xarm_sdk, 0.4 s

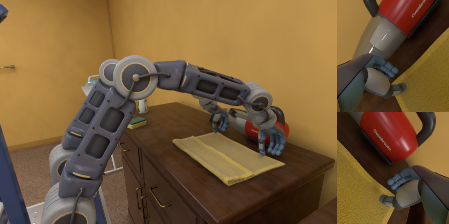R 790 -235 31, -6 0 -100, 100 -2 -6, 26, tips 13 20 104, 18 59 105, 3 58 105, -11 59 102. L 794 -5 30, -6 0 -100, -100 2 6, 27, tips 13 -20 104, 17 -58 105, 4 -59 105, -10 -59 102. Camera 253 -606 348, 43 86 -28, 89 -46 -5
right.set_servo_cartesian([790.1, -235.3, 30.6, -176.5, 0.1, 89.0])
right.set_gripper_position(275)
right.move_thumb(12.9, 20.2, 104.2)
right.move_index(17.7, 59.1, 105.0)
right.move_middle(3.5, 58.5, 105.3)
right.move_ring(-10.6, 58.8, 102.3)
left.set_servo_cartesian([794.2, -4.6, 30.0, 176.4, 0.0, -91.2])
left.set_gripper_position(280)
left.move_thumb(13.0, -19.6, 104.1)
left.move_index(17.2, -58.5, 105.0)
left.move_middle(3.8, -59.1, 105.3)
left.move_ring(-10.5, -59.1, 102.0)

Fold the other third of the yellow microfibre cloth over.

right.set_servo_cartesian([790.3, -235.7, 11.2, -176.6, 0.1, 88.9])
right.set_gripper_position(273)
right.move_thumb(12.8, 20.2, 104.2)
right.move_index(17.8, 59.7, 105.0)
right.move_middle(3.4, 58.3, 105.3)
right.move_ring(-11.3, 58.4, 102.7)
left.set_servo_cartesian([793.8, -4.4, 11.0, 176.5, -0.1, -91.2])
left.move_thumb(12.8, -18.8, 104.2)
left.move_index(17.1, -58.4, 105.1)
left.move_middle(3.8, -59.0, 105.3)
left.move_ring(-10.4, -57.1, 102.0)
